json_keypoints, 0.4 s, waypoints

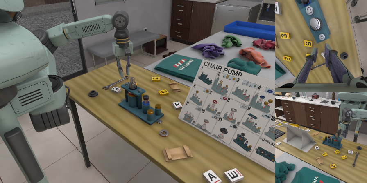R 630 84 165, 0 0 -100, -91 42 0, 22. Base. Camera 83 -575 598, 58 61 -54, 71 -70 -2
{"arm": {"points": [629.9, 84.1, 284.8, 648.7, 75.1, 164.8, 610.7, 92.8, 164.8]}, "base": [0.0, 0.0, 0.000]}

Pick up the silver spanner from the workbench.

{"arm": {"points": [655.1, 132.0, 261.7, 681.7, 133.7, 141.6, 627.9, 129.9, 141.8]}, "base": [0.0, -0.1, 0.000]}
